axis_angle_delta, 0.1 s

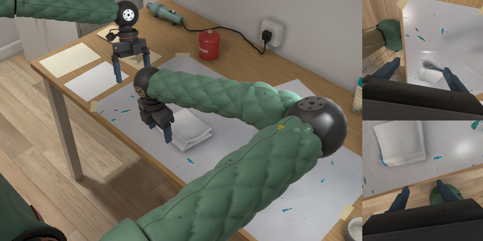R 641 181 122, 13 -1 -99, -8 -100 0, 70. L 750 434 138, -23 -36 -91, 97 -7 -22, 110. Camera 37 -527 1070, 50 51 -70, 71 -70 0

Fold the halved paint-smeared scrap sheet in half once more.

right position: 0.0 -0.1 0.0; rotation: -0.66 0.42 0.62 0.1
left position: -1.5 1.2 0.0; rotation: -0.81 -0.57 0.16 5.9
